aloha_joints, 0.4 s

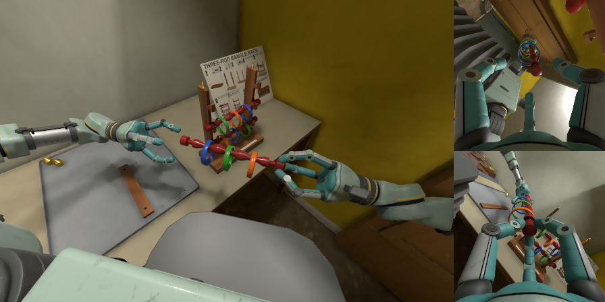R joints 82 67 -106 137 33 23 100, 347 -62 248, 13 99 6, 96 -14 25, 19, tips 0 -16 146, 14 9 146, -17 10 146. L joints 93 77 -115 102 -20 82 -58, 381 245 225, -7 -100 -1, 98 -7 18, 85, tips 0 51 146, 44 -25 147, -43 -25 146. Torso joints 299. Base. Head 12 48. Camera 101 17 552, 65 14 -75, 21 -98 0
[1.619, 1.339, -2.014, 1.782, -0.341, 1.435, -1.013, 0.60, 0.000, 0.051, 0.146, 0.044, -0.025, 0.147, -0.043, -0.025, 0.146, 1.426, 1.175, -1.850, 2.388, 0.572, 0.395, 1.747, 0.13, 0.000, -0.016, 0.146, 0.014, 0.009, 0.146, -0.017, 0.010, 0.146, 0.299, 0.000, 0.000, 0.000, 0.210, 0.838]

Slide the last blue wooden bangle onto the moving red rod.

[1.620, 1.342, -2.014, 1.785, -0.342, 1.434, -1.012, 0.60, 0.000, 0.051, 0.146, 0.044, -0.025, 0.147, -0.044, -0.025, 0.146, 1.423, 1.176, -1.848, 2.390, 0.573, 0.398, 1.744, 0.03, -0.003, 0.005, 0.134, -0.013, -0.006, 0.125, 0.012, -0.008, 0.125, 0.299, 0.012, -0.017, 0.066, 0.207, 0.838]
